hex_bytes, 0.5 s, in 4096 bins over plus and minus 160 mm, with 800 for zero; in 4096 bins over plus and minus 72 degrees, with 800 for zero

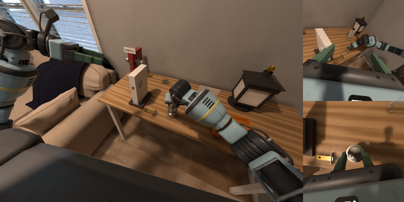R 138 470 428, 6 91 40, 99 -1 -14, 41. L -192 156 375, 89 39 25, 35 -21 -91, 110. Base. Camera 576, 0 71 70, 100 0 0

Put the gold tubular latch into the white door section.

800800800800800800FC8800800800800800800000800800800
